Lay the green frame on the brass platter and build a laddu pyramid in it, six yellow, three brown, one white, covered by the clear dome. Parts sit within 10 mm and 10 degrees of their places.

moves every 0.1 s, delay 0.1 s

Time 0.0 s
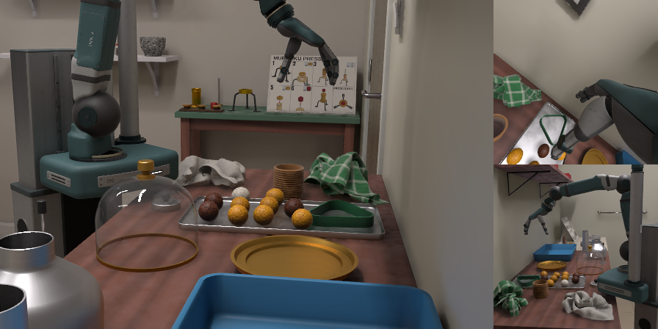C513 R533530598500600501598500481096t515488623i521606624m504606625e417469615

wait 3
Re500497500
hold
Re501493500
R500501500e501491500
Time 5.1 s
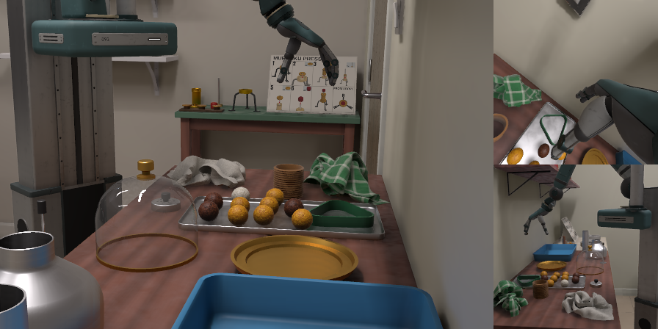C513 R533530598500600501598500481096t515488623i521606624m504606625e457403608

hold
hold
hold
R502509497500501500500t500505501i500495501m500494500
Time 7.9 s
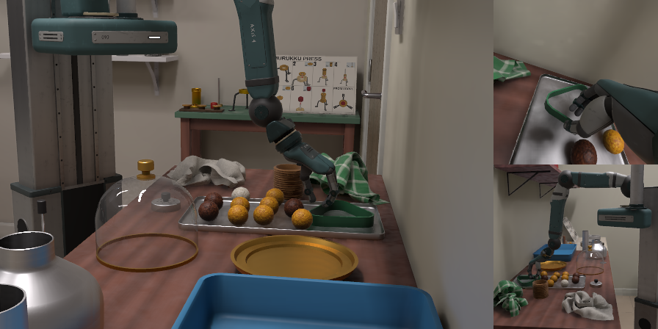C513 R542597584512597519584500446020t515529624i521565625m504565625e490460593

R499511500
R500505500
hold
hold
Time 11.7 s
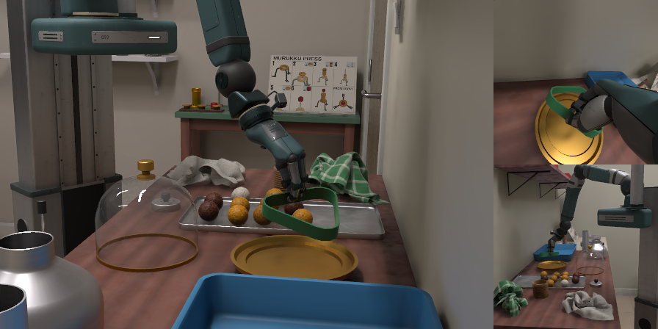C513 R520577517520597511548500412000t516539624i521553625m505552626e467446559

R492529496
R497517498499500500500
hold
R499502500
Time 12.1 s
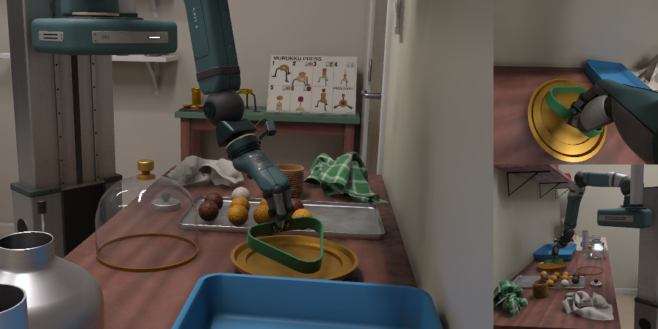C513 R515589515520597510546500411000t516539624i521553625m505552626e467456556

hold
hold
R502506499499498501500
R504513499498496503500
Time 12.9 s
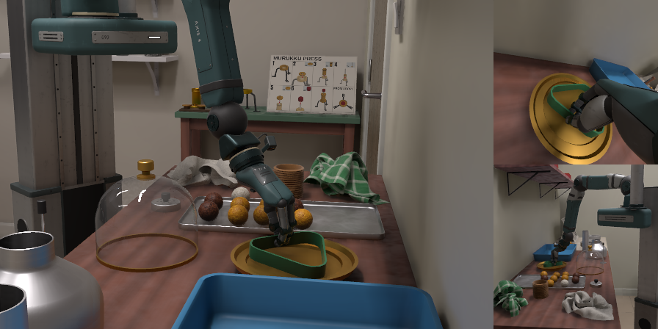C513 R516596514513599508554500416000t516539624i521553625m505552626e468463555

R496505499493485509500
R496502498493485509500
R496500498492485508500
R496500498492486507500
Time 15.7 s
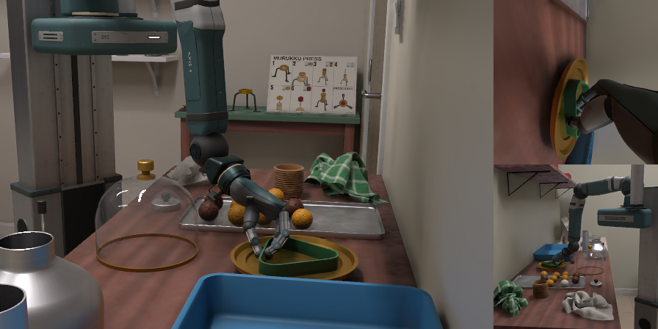C513 R508599506497570429600500496002t515537624i521554625m504553626e468473555

R500488500t500478500i500521500m500521500
R501480502t500483500i500519500m500516500
R504474512502499498500t500491500m500513500
R508472524504499496500i500504500
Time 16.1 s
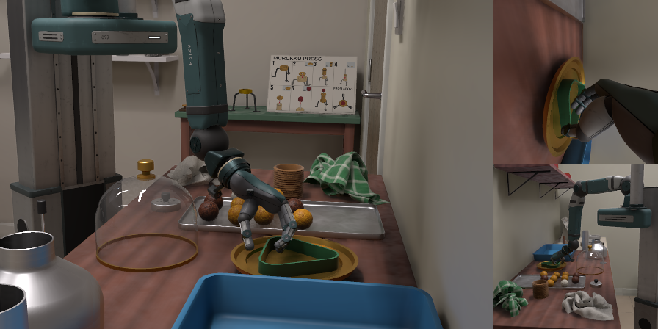C513 R509595507497570429600500496041t515517624i521575625m504572625e468469555

R511475533507501492500
R513482536509504488500
R512488534511505487500
R511492530512506487500
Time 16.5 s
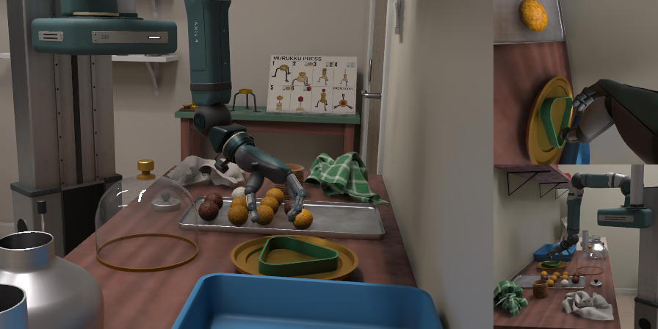C513 R513585519504576435599489494050t515514624i521579625m504579626e472458561

R510493527512506487500
R509495526512506487500
R510496526512506488500
R510497526513506488500
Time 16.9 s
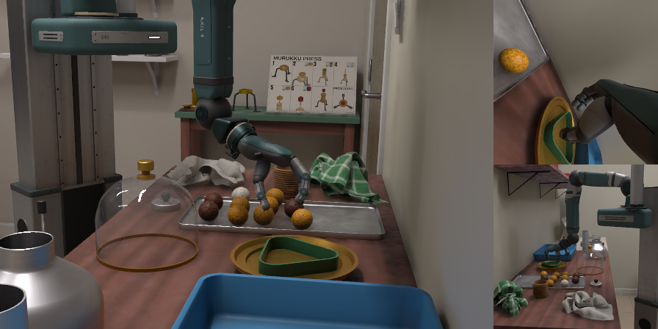C513 R518582531514584448595473482050t515514624i521579625m504579626e475456565

R510498527513505488500
R509499527513505488500
R510500530513504488500
R511501533514503489500
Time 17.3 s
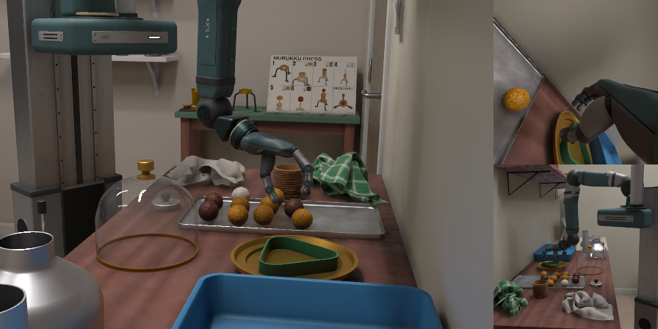C513 R522581542525589463587462469050t515514624i521579625m504579626e478456570

R513504537513501490500
R514508536510499492500
R510512527506498495500
R505513515
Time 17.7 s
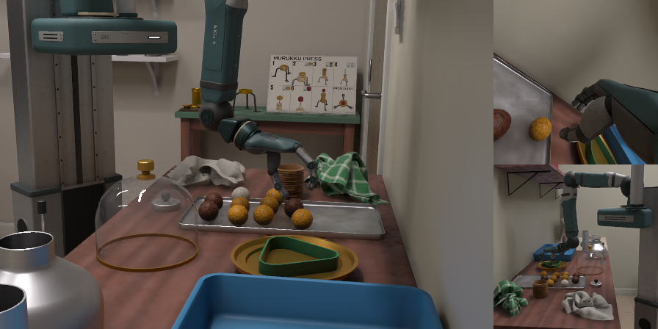C513 R527583557537590478581457460050t515514624i521579625m504579626e483460576

R502509506501499499500
hold
hold
hold
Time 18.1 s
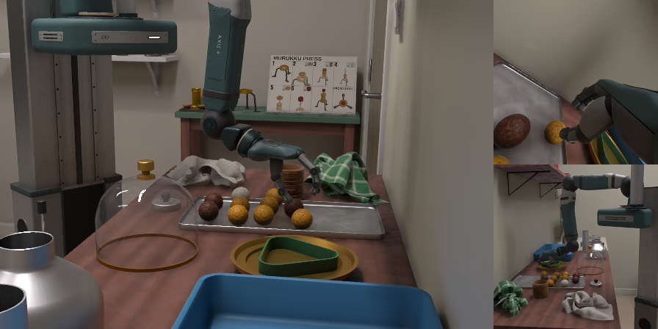C513 R529587561539590480580456460050t515514624i521579625m504579626e485464579

R500509500
R500519500
R500525500
R500524500
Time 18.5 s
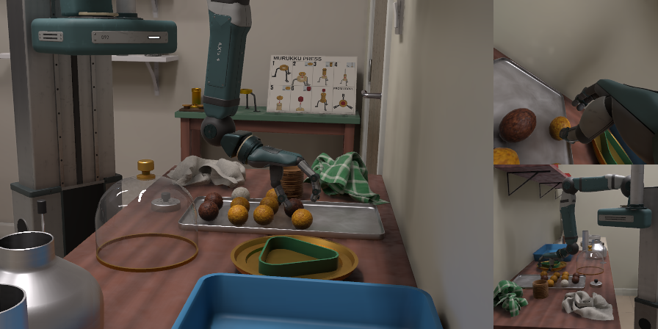C513 R529592561539590480580456460050t515514624i521579625m504579626e485467578

R499518500
R499510500
R500504500
hold
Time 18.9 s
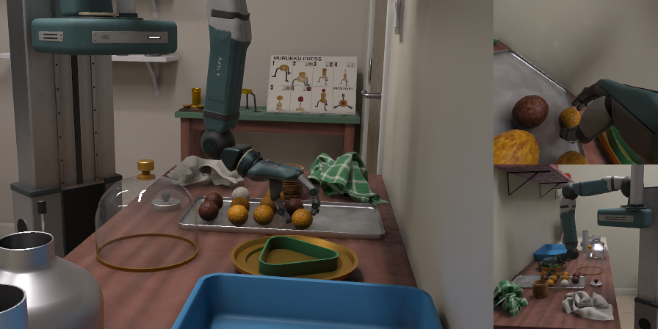C513 R529598561540590480580456460050t515514624i521579625m504579626e485475578

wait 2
Rt500507500i500495500m500495500
hold
Ri500495500m500495500
Rt500504500i500495500m500494500
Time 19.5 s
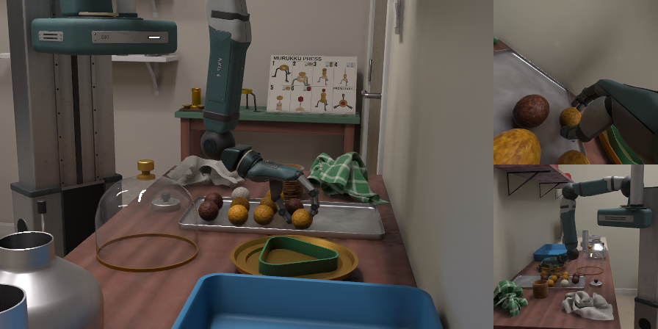C513 R529598561539590480580456460045t515517624i521577625m504577626e485475578

Rt500504500i500495500m500494500
Rt500499500i500498500m500500499
Rt500504499m500499499
Rt501509498i500497499m500498499
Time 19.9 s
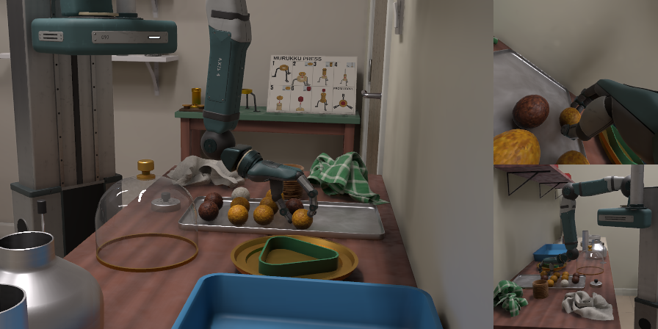C513 R529598561540590480580456460037t515520625i521572626m504573626e485475578

R500495500i500496499
R500486499i500495499m500496499
R501477491500502500500t500507499
R502472477500504500500
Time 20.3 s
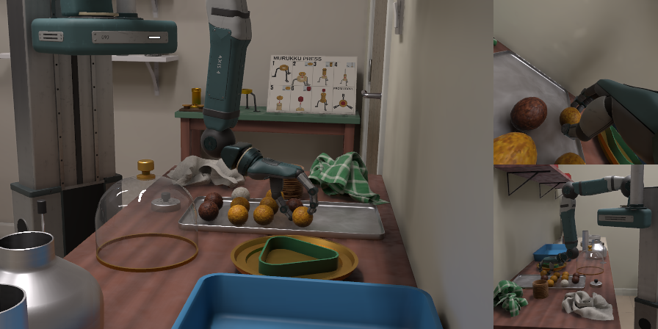C513 R529596561539590480580456460036t515522624i521572625m504573625e485473578

R502474464500507500500
R503479455500508500500t500508499
R504484449500509500500
R503487446500509500500
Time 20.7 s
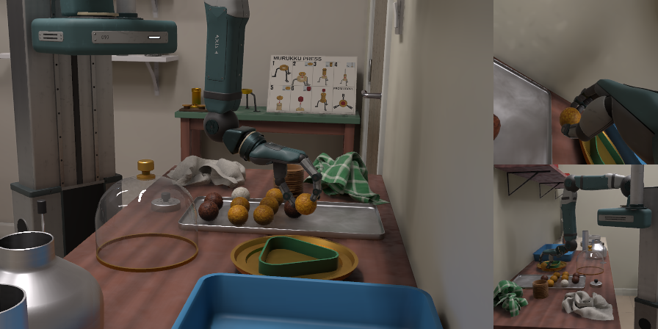C513 R530586548538590478577456454035t515522624i521572625m504572625e481463573

R503490445500508500500
R503494445500508500500
R503496444500508500500
R502499444500507500500
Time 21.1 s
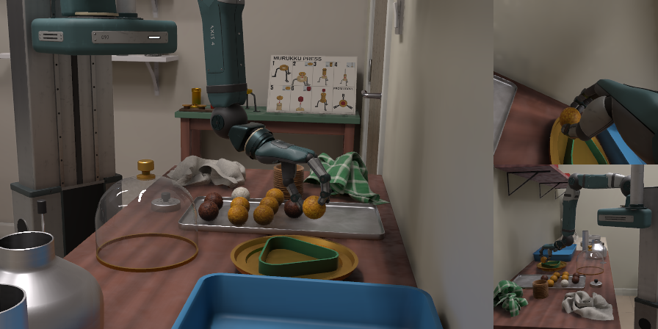C513 R531582529535590474572456446035t515522624i521572625m504572625e476461565

R502502448499506500500
R502507455499505500500
R501512467500504500500
R500515482
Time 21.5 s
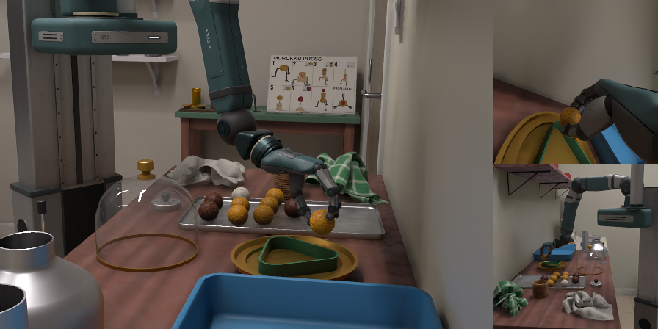C513 R533583505532590470566456439035t515522624i521572625m504572625e471466558

R500512494
R499507499
hold
R499500500
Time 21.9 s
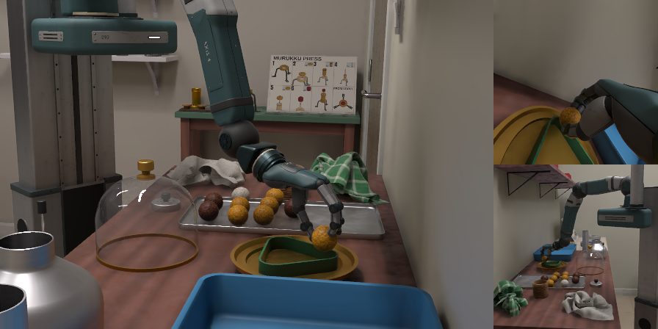C513 R533588500531590470564456437035t515522624i521572625m504572625e470472557

hold
R500503501
R500509501
R499513502
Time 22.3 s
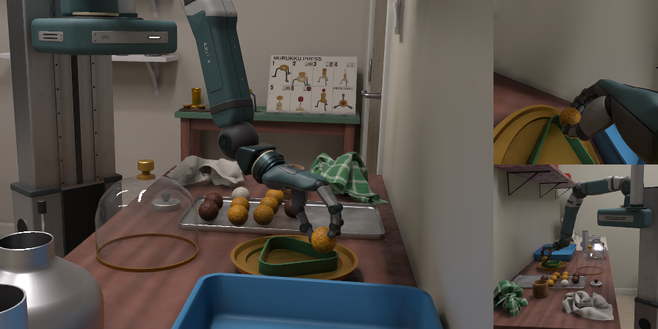C513 R533589501531590470564456437035t515522624i521572625m504572625e470473557

R499513501
R500512501
R500508501
R500505501
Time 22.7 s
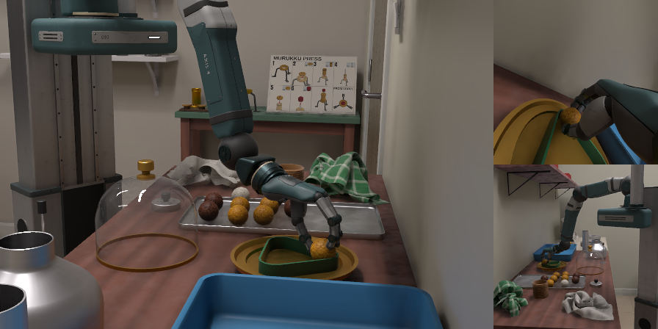C513 R533594501531590470564456437035t515522624i521572625m504572625e470478557

R500501500
hold
hold
R500500500t500504500i500498500m500499500
R500501500t500499500i500499500m500499500
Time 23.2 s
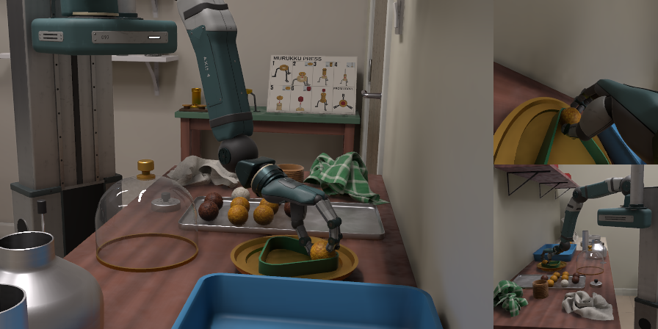C513 R533594501531590470564456437035t515522624i521572625m504572625e470479557

R500500500t500498500i500502500m500502500
R500497500t500496500i500504500m500504500
R499488500t500494500i500508500m500507500
R498480502i500506500m500505500
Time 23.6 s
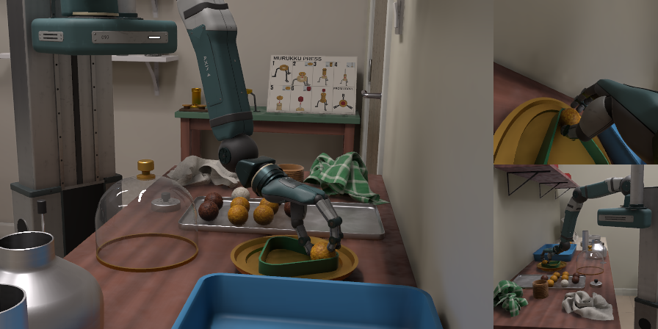C513 R533594501532590470564456437041t515518625i521574625m504575625e470479557

R492476512
R486476525502500499500
R479480536505500498500
R474485543507501498500
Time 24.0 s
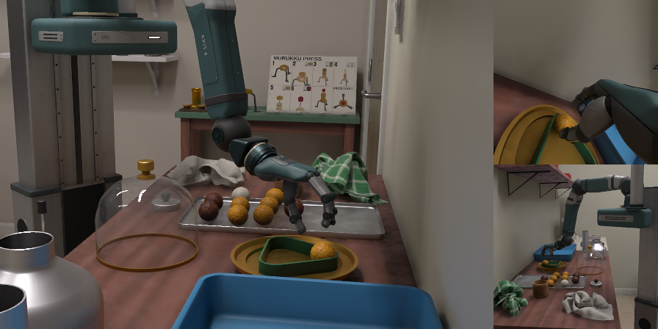C513 R530585506532590470564456437050t515514625i521579625m504579625e470468557

R472491546509502497500
R471494547511503496500
R471497547513504496500
R471499548513505496500
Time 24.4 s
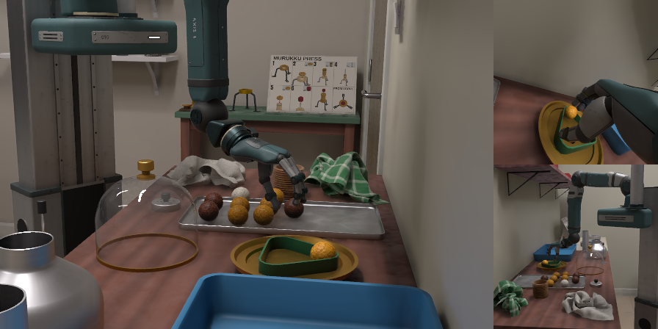C513 R517580527536592482560462429050t515514625i521579625m504579625e471457560

R471502548513505496500
R472504547513504496500
R472506547512503497500
R472508547510502498500
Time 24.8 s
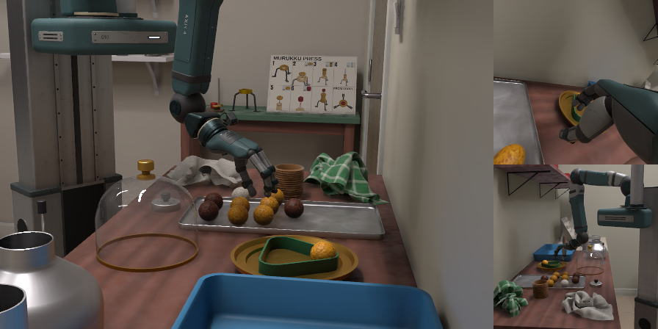C513 R506581546541591496553473420050t515514625i521579625m504579625e473454564

R474510544507500499500
R478513538505499499500
R486515526503499499500
R492515515502499500500
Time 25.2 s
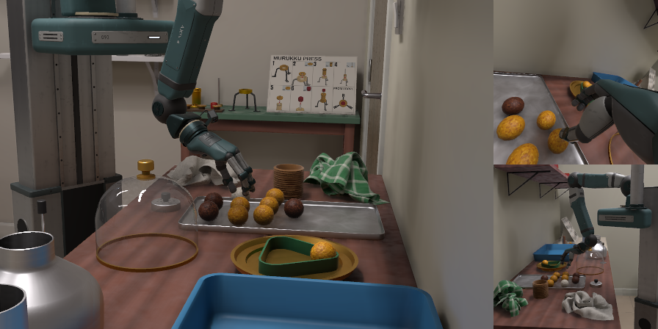C513 R496585563542591504552479417050t515514625i521579625m504579625e477460567

hold
R500503502
hold
R500500500
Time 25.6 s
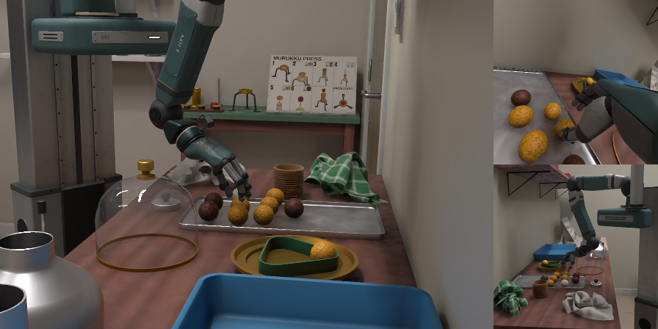C513 R495589566542590505553480417050t515514625i521579625m504579625e478464568

R500501500
R500508500
R500515500
R500519500
R500520500
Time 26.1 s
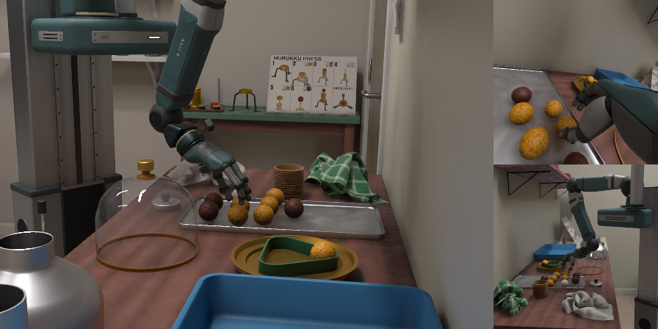C513 R495592566542591505553480417050t515514625i521579625m504579625e479467568

R500515500
R500509499
hold
R500501500
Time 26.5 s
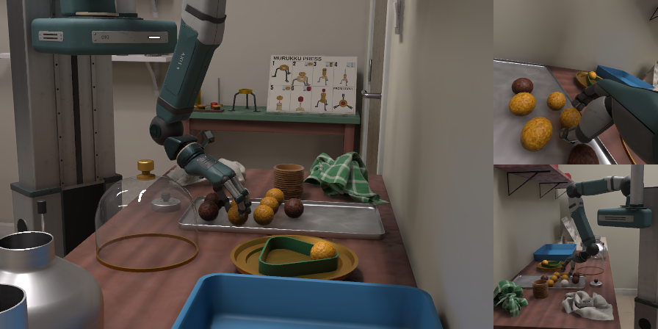C513 R495598566542591506553480417050t515514625i521579625m504579625e479474568

hold
hold
Rt500507500i500495500m500495500
hold
Rt500507500i500495500m500495500
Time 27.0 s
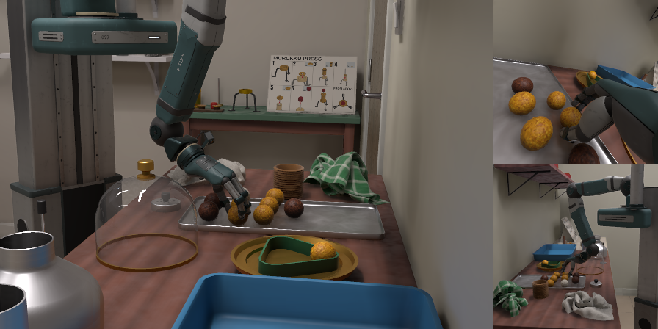C513 R495598566542591505553480417045t515517625i521577625m504577625e479474568

Rt500505500i500495500m500495500
Rt500500499i500495500m500499500
Rt500501500i500499500
Rt500506499i500499500m500499500
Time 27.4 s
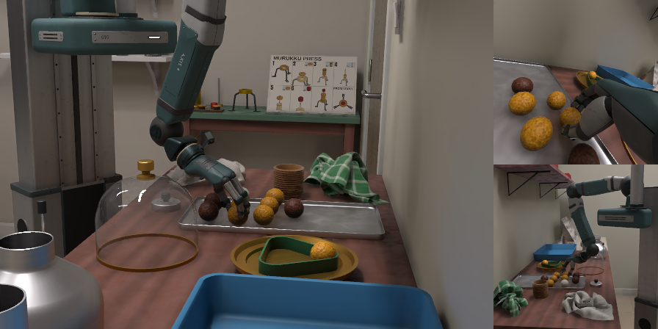C513 R495598566542591505553480417038t515520625i521573626m504574626e479474568

Rt501509498i500497499m500497499
R500499500t500507499i500497499m500498499
R500491499i500496499m500496499
R501481496
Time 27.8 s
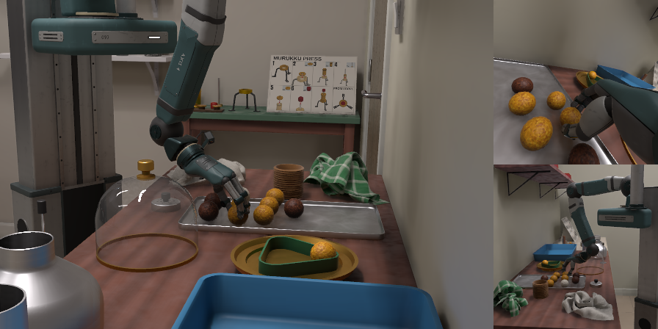C513 R495598566542591505553480417037t515522624i521573625m504574625e479474568

R504474483500503500500
R507473469500506500500m500498500
R509477457500508500500
R511482451500508500500
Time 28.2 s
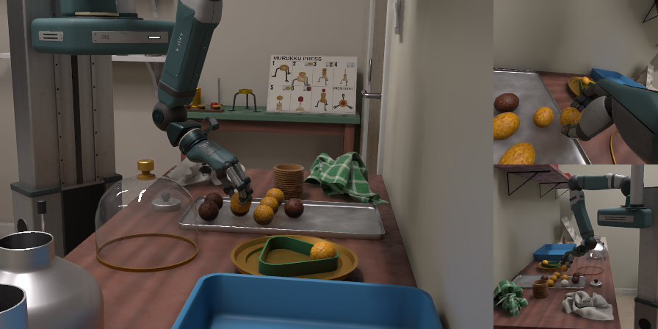C513 R497588557542591503548480415037t515521624i522572625m504574626e476463565

R512486447499508500500
R511488446499508500500t501507499m500497499
R511491445500508500500t501508499
R511493444500507500500t501509499i499496500m500496499
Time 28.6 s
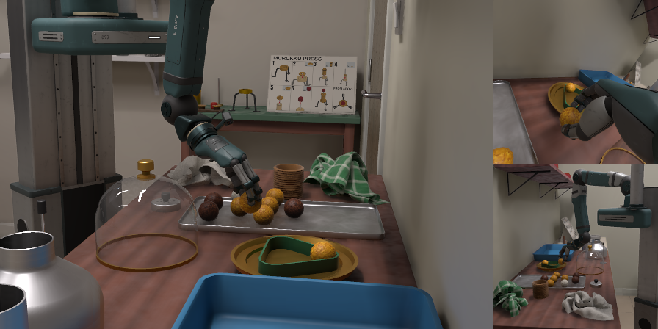C513 R502582536542591498539480410036t515521624i522572625m504573626e469454559

R511496445500506500500
R511497445499506500500i499495499
R511499445499506500500
R510502445500505500500
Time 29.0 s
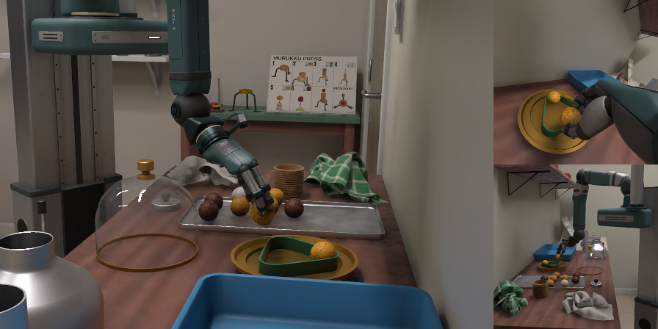C513 R507581513542590494530480407036t515522625i521572625m504573626e464453554

R509506450500504500500
R508510458499504500500
R504514474
R501515488
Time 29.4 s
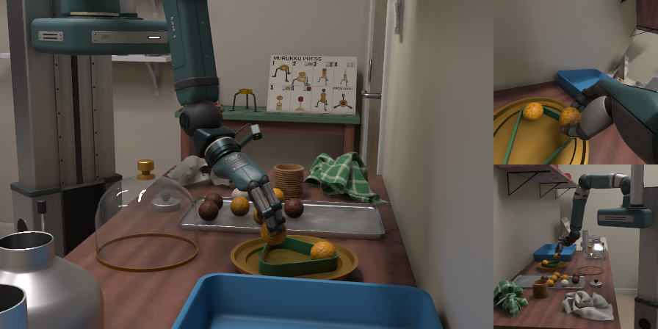C513 R511584494542590492525480405036t515522625i521572625m504573626e460460550

R499510497
Rt500505499i500497500m500497499
hold
hold
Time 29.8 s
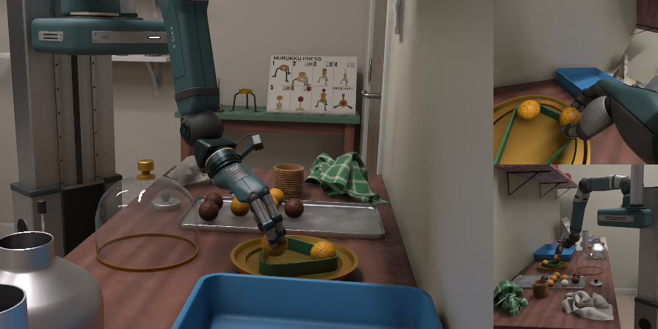C513 R511587493542590491525480405036t515522625i521572625m504573625e460465549

R500506500
R500512500
R500516500
R499515500
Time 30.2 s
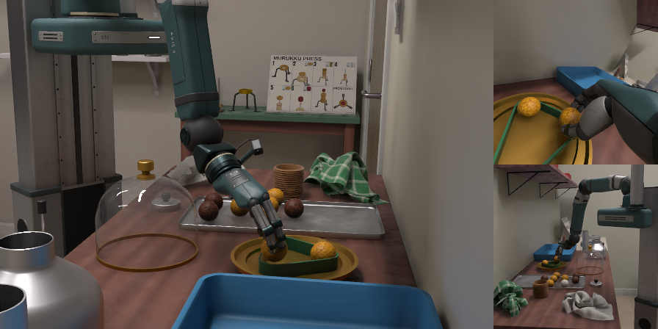C513 R511590493542590491525480405036t515521625i521572626m504573625e460467548

R500510500
R500506500
R500502500
hold
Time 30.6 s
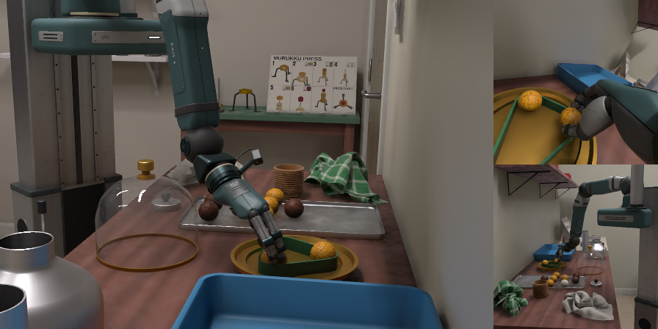C513 R511594493542590491525480405036t515521625i521572626m504573625e460472548

hold
R500500500
Rt499505499i500498499m500498499
R500501500t500502500i500499500m500499500
Rt500499500i500501500m500501500
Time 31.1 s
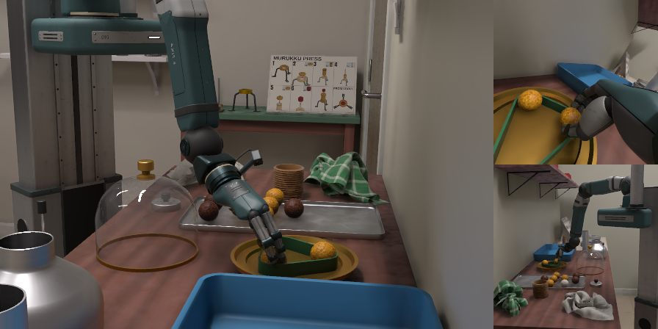C513 R511595493542590491525480405036t515521625i521572625m504573625e460472548

R500500500t500497500i500503500m500503500
R500497500t500495500i500505500m500505500
R500488501t500493500i500507500m500507500
R500479504t500495500i500505500m500504500
